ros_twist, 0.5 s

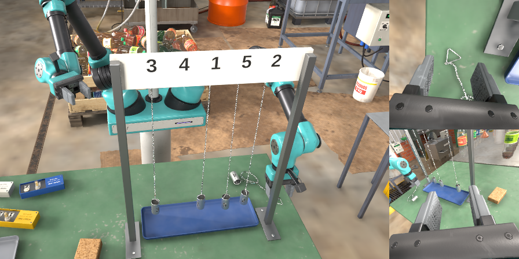R 538 -298 331, 85 53 -7, 53 -85 0, 45. L 795 319 43, 13 2 -99, -5 -100 -3, 60. Camera 1525 -183 910, -78 21 -60, 23 97 4

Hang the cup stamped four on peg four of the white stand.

right_twist: {linear: {x: 0.000, y: 0.000, z: 0.000}, angular: {x: 0.00, y: 0.00, z: 0.00}}
right_gripper: {position: 0.045}
left_twist: {linear: {x: 0.019, y: 0.002, z: -0.021}, angular: {x: -0.02, y: 0.16, z: 0.00}}
left_gripper: {position: 0.038}
